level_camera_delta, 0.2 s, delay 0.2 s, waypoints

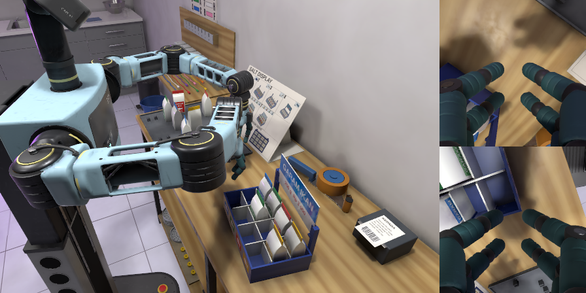R 22 598 713, 0 100 -1, -100 0 7, 18, tips 18 -17 131, 19 17 131, -19 17 131, -19 -17 131. L 63 596 887, 1 100 0, 56 0 83, 18, tips 19 17 131, 19 -17 131, -19 -17 131, -19 17 131. Base. Camera 768, -1 57 82, 100 1 0

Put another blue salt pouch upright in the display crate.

R470500546501506500501t500500500i500500500m500501500r500499499 L470500630500455501500t500500500i500500500m500500500r500501500 B500500500
